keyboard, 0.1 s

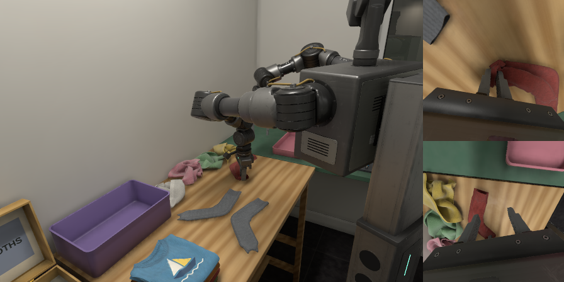R 231 500 1343, 0 100 0, 97 0 -24, 61. L 121 647 1151, -1 100 8, -16 -8 98, 14. Base. Camera 662, -2 37 93, 100 4 0

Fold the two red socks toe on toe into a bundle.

L> x2
